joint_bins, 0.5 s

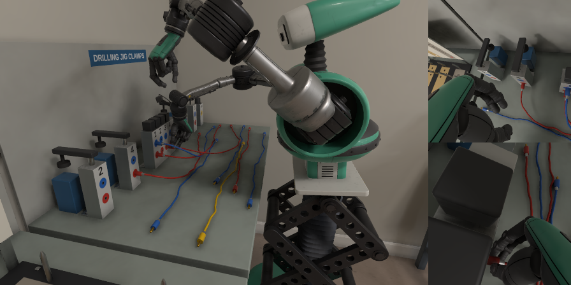R joints 104 32 -105 87 -98 88 -20, 570 -145 914, 26 34 -90, -16 -91 -39, 7, tips 12 35 124, 24 56 126, 5 57 126, -10 43 56, -22 42 51. L joints 139 24 -100 85 -75 103 -78, 480 60 1216, -15 -23 -96, -69 -67 27, 24, tips 15 -27 124, 24 -67 125, 7 -67 125, -10 -41 66, -21 -39 60. Torso joints 246. Base. Camera 138 804 1310, 24 -91 -35, -97 -25 0

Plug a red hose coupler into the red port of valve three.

128 128 128 127 124 125 126 0 128 128 128 128 128 128 128 128 128 128 128 128 128 128 128 128 128 128 128 128 128 128 65 128 128 128 128 128 128 128 128 128 128 128 128 128 128 128 128 128 128 128
